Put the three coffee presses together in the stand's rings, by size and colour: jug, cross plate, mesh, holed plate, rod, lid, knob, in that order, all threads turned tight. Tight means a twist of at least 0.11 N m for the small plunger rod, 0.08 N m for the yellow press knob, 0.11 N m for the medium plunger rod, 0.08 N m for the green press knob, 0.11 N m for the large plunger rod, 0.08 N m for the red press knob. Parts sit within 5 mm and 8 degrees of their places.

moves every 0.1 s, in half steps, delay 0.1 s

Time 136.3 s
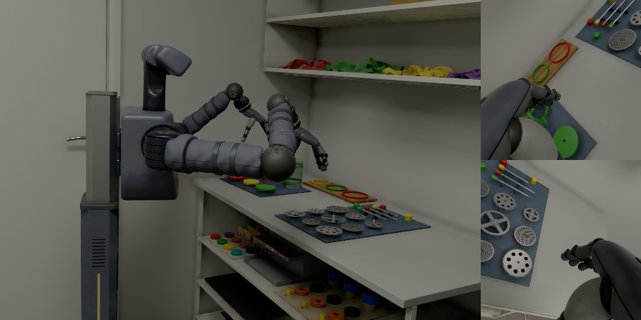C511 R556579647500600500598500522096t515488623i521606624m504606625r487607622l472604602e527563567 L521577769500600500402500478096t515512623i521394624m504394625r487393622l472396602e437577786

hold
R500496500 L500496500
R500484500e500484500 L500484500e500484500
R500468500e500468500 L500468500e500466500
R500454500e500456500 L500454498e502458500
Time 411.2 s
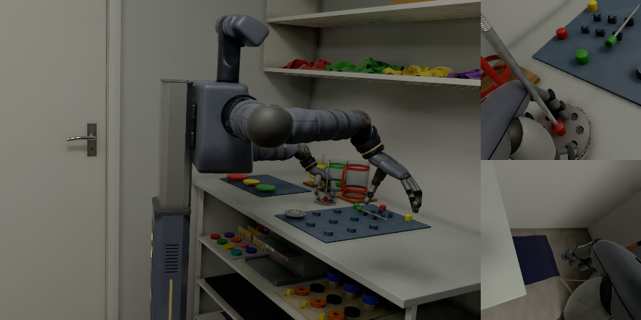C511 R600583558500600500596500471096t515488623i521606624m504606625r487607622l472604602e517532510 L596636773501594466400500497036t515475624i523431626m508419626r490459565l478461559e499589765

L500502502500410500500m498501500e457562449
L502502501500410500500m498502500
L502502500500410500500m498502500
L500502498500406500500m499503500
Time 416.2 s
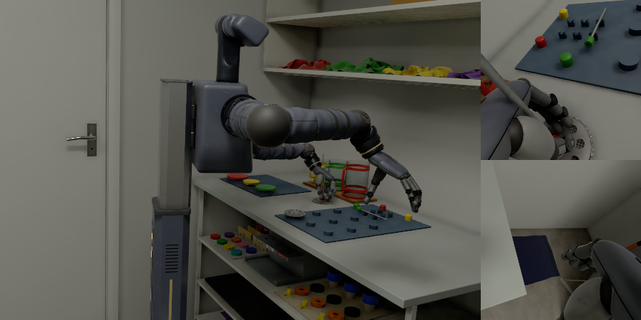C511 R600583558500600500596500471096t515488623i521606624m504606625r487607622l472604602e517532510 L597636774490594467405500530008t515465625i523442625m506442626r490460566l479461559e511586763

L500484500t499513500i500488500m500482500
L500482500m500487499
L500490500t500505500m500499499
Lm500504500
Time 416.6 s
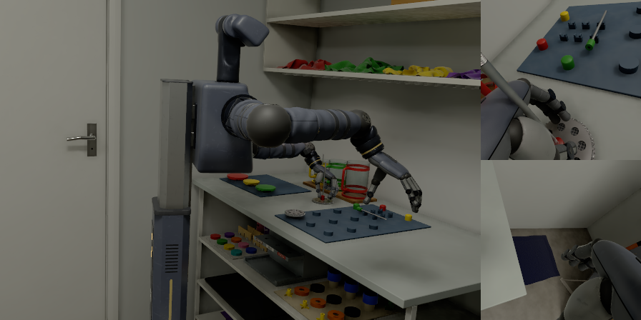C511 R600583558500600500596500471096t515488623i521606624m504606625r487607622l472604602e517532510 L597634774490594467405500530032t515475625i523432625m506426626r490460566l479461559e510585763

Lm500505500
Li500499500m500501500
hold
hold
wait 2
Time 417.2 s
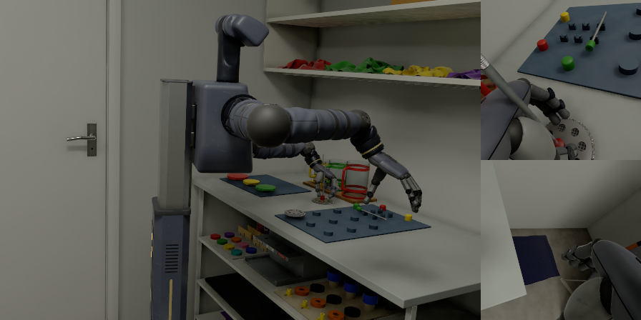C511 R600583558500600500596500471096t515488623i521606624m504606625r487607622l472604602e517532510 L597634774490594467405500530032t515476625i523430625m506429625r490460566l479461559e510585763

hold
L500498500
L498498500
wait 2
Lm500501500
Li500501500
hold
L500498500m500501500
hold
L499500504500476500500
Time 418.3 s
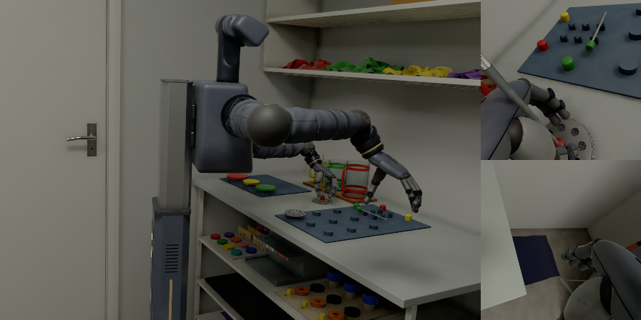C511 R600583558500600500596500471096t515488623i521606624m504606625r487607622l472604602e517532510 L597633774490594467405500530031t515476625i523430625m506430625r490460566l479461559e510585764

L494506510500438502500
L491508513500416502500
L490506511500414500500
L494506510500414498500
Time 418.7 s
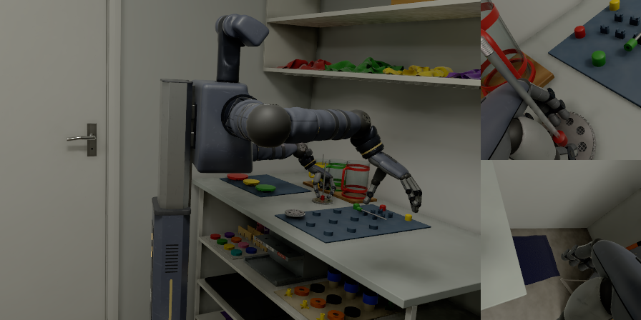C511 R600582558500600500596500471096t515488623i521606624m504606625r487607622l472604602e517532510 L596634776505594466401499484031t515476625i523431625m506431625r490460566l479461559e497589765

L496508507500414498500e457536473
L497508505500414500500e481550453
L496506501500412500500e506560437
L498502499500408500500
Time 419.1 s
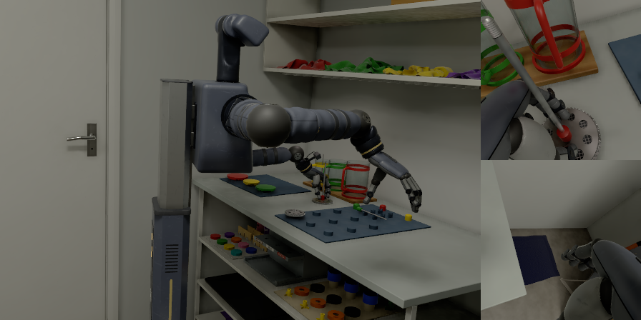C511 R600583558500600500596500471096t515488623i521606624m504606625r487607622l472604602e517532510 L596636778525594476430500428031t515476625i523431625m506431625r490460566l479461559e487597759

L497502497500406502500
L499500494500404502500
L501502494500404502500
L502502491500418502500e582508437
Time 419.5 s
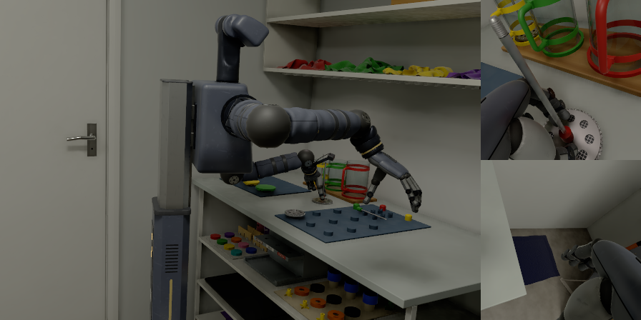C511 R600582558500600500596500471096t515488623i521606624m504606625r487607622l472604602e517532510 L595636778535594498493500400031t515476625i523431625m506431625r490460566l479461559e496608742

L503502493500454502500
L501500498499484502500
hold
hold
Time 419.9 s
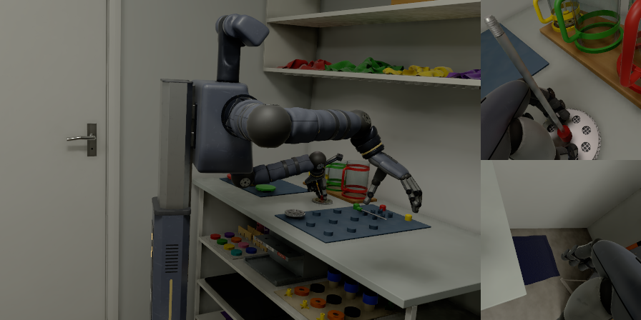C511 R600583558500600500596500471096t515488623i521606624m504606625r487607622l472604602e517532510 L596636778533594508523500403031t515476625i523431625m506431625r490460566l479461559e507609734

Lt500494500i500505500m500506500
Lt500488500i500511500m500511500
Lt500493500i500507500m500505500
Lt501491497i500504499m500504498r500500499l500500499
